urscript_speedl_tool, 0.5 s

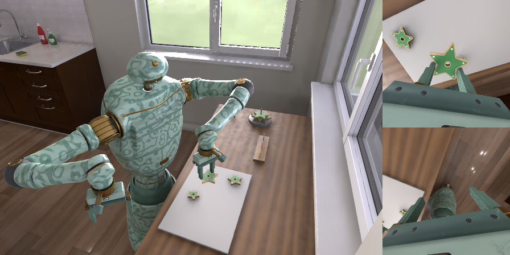R -292 722 551, -1 100 0, -96 -1 -28, 110. L 39 810 825, 0 100 -2, -82 -1 -57, 51. Base. Camera 943, -2 56 83, 100 4 0

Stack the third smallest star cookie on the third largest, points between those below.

speedl(in_tool([0.000, 0.000, 0.000, 0.00, 0.00, 0.00]), a=5) # right
rq_move(0) # right
speedl(in_tool([-0.057, -0.238, -0.005, 0.01, 0.00, -0.53]), a=5) # left
rq_move(143) # left
set_base([0.000, 0.000, 0.000])
